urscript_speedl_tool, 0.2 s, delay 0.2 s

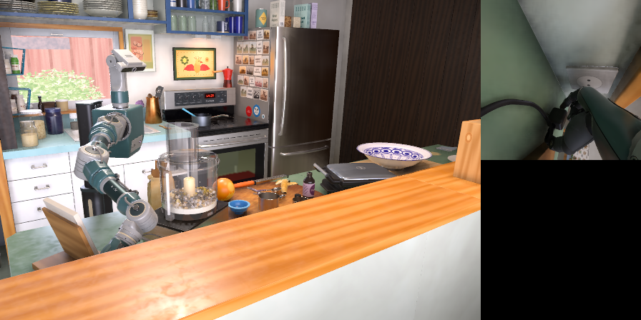R -368 586 833, -70 70 -14, 23 3 -97, 37, tips 16 11 124, 15 82 125, 6 43 74, -10 40 66, -21 39 60. Base. Camera 612, 0 27 96, 100 -1 0

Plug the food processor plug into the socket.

speedl(in_tool([0.000, 0.000, 0.000, 0.00, 0.00, 0.00]), a=5)
rq_move(156)
set_thumb([0.000, 0.000, 0.000])
set_index([0.000, 0.000, 0.000])
set_middle([0.000, 0.000, 0.000])
set_ring([0.000, 0.000, 0.000])
set_little([0.000, 0.000, 0.000])
set_base([0.000, 0.000, 0.00])
